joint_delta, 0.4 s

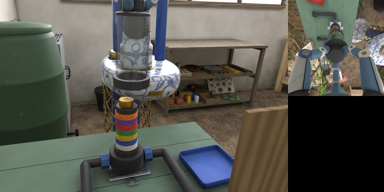R joints 20 18 7 75 -3 87 -164, 508 -121 396, -1 -1 -100, -88 48 0, 36, tips 0 -25 145, 22 13 145, -23 14 145. Torso joints 559. Base. Camera 978 -230 386, -89 26 -37, 27 96 3

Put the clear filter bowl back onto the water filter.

R747554845513364489421485t500527485i467481477m534480476 B500500500
